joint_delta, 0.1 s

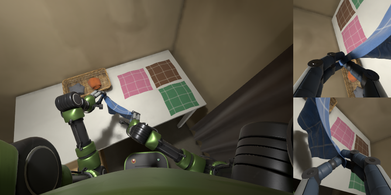R joints -58 -16 119 -4 -72 79, 376 63 1066, 83 5 -55, 49 -55 68, 0, tips 0 -5 143, 12 6 145, -12 5 144. L joints 18 -11 130 15 -108 -35, 481 236 1146, 75 -37 -55, -53 16 -83, 0, tips 0 4 146, 12 -3 147, -12 -4 147. Torso joints 827. Base. Head -3 62. Camera 96 -3 1814, 47 -2 -88, -5 -100 0

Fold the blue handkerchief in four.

R482530507472408519500t500508496i500491496m500493497 L521503486500498463500t500482491i500513493m500514493 B500500500
